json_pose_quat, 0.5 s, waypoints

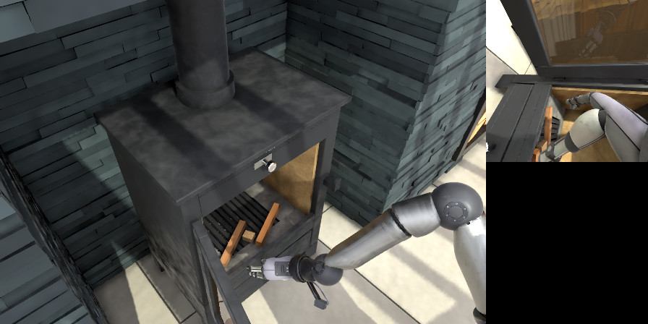R 550 14 363, 55 -25 -80, 55 82 12, 81, tips 12 -10 103, 20 89 104, 5 90 105, -8 34 55. Camera 172 376 1252, 58 -44 -69, -64 -77 -4
{"arm": {"position": [0.550, 0.014, 0.363], "rotation": [0.316, 0.294, 0.901, -0.037], "gripper": 0.081, "thumb": [0.012, -0.010, 0.103], "index": [0.020, 0.089, 0.104], "middle": [0.005, 0.090, 0.105], "ring": [-0.008, 0.034, 0.055]}}

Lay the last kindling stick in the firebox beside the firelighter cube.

{"done": true}
